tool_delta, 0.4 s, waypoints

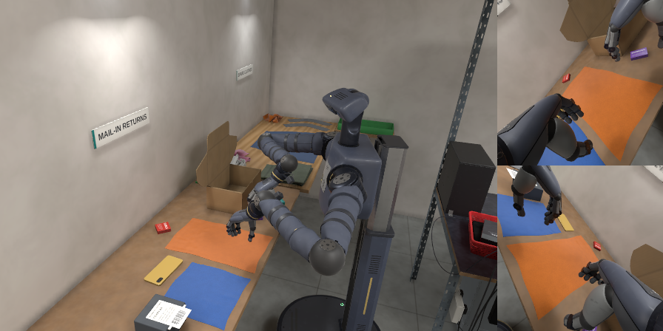R 83 790 1330, 0 100 0, -99 0 -15, 75, tips 15 2 124, 21 92 125, 4 93 125, -12 94 122, -27 93 108. L 5 791 1125, 0 100 0, 74 0 -68, 46, tips 15 -17 124, 21 -77 125, 4 -78 125, -12 -78 122, -28 -81 109. Base. Camera 1742, 1 41 91, 100 -3 0

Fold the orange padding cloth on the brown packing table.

R513496548500501500482t500508500i500490500m500489500r500489500l500493501 L506510549500500498497t500497500i500502500m500502500r500501500l500501500 B500500499
